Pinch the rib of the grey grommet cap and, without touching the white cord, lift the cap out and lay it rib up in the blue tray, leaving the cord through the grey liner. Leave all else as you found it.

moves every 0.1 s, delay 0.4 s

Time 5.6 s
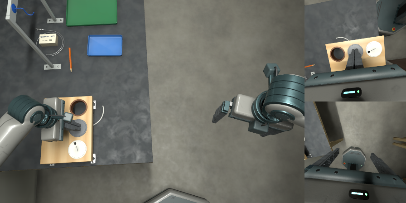C574 R564677284500600500596500473128e638623243 L435726290522597502507500400002e383657212

L513467510500478500500
L511469514500476499500
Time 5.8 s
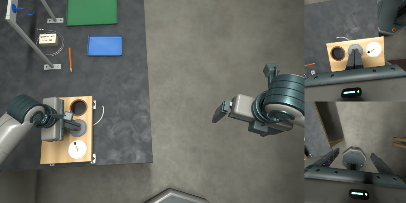C574 R564677284500600500596500473128e638623243 L436724290522598503511500401002e383656212

L508476517500478499500
L506483517500481500500
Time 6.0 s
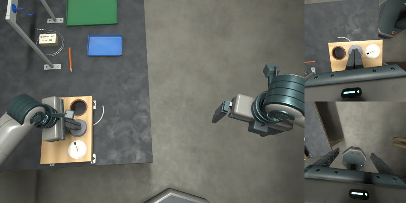C574 R564676284500600500596500473128e638623243 L438720290521598504519500402002e383657213

L503490512500487500500
hold
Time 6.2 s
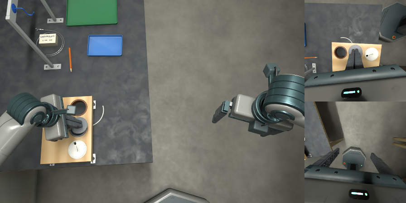C574 R564676284500600500596500473128e638623243 L440715292520598507531500405002e384660215

hold
R501499498
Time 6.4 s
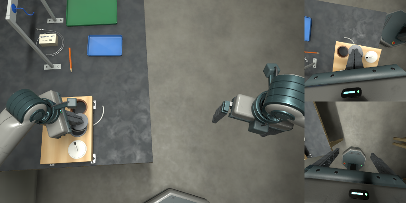C574 R564677284500600500596500473128e638623243 L441711295520598509542500409002e384664219

hold
hold
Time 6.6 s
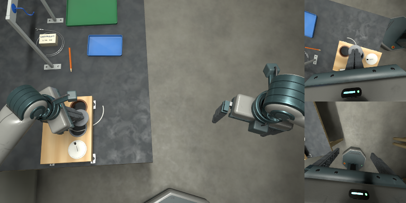C574 R564677284500600500596500473128e638623243 L441710297519598510548500412002e384667221

L503501510500497500500
L504502523500494500500e516553541
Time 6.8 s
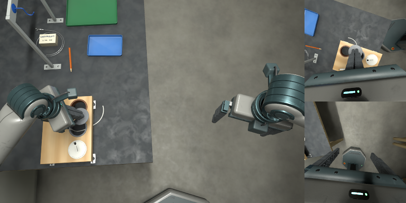C574 R564677284500600500596500473128e638623243 L441710298519598511550500413002e385668222

L508504541500489500500
L510506555500485501500e537561567
